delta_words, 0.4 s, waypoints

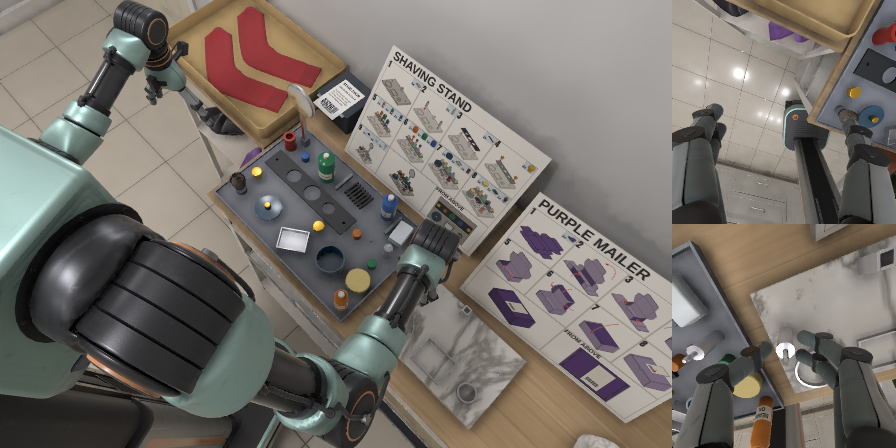R 163 966 294, 0 100 0, 45 0 -89, 26, tips 0 -22 146, 12 22 147, -12 20 146. L -356 843 674, 0 100 0, 88 0 -47, 126, tips 0 75 145, 12 -74 147, -12 -74 147. Base. Camera 1032, 0 91 41, 100 0 0

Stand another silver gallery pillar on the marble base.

R left 2 up 51 away 5 ccw 19 open 4t500498500i500500500m500503501 L right 0 tipaway 0 B500500500
